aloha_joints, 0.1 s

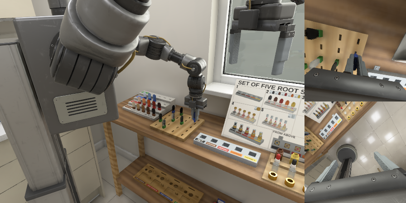R joints -30 140 51 117 -75 40 157, 431 -324 471, 0 0 -100, 0 -100 0, 110. L joints 80 8 -110 60 -67 1 -9, 598 130 60, 1 0 -100, 45 -89 0, 11. Torso joints 826. Base. Camera 54 -639 584, 33 85 -41, 92 -38 -6
[1.399, 0.132, -1.919, 1.042, -1.163, 0.024, -0.157, 0.10, -0.520, 2.440, 0.883, 2.049, -1.304, 0.698, 2.739, 1.00, 0.826, 0.000, 0.000, 0.000]

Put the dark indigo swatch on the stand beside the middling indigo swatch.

[1.480, 0.215, -1.910, 1.196, -1.206, 0.045, -0.249, 0.00, -0.520, 2.441, 0.884, 2.049, -1.304, 0.698, 2.740, 1.00, 0.826, 0.000, 0.000, 0.000]
